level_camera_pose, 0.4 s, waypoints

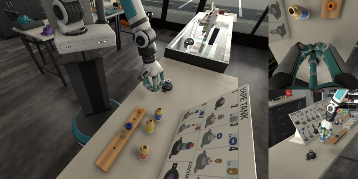R 111 443 482, 26 95 -17, -9 20 98, 11, tips 0 -12 146, 12 -4 146, 8 12 146, -9 11 146, -12 -4 146. Camera 1434, 1 69 73, 100 -1 0
R528611370526595483491520598011t500500500i500500500m500500500r500500500l500500500

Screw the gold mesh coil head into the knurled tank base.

R541611386518598492445516582000t500510494i485505491m491488491r511487491l512506492
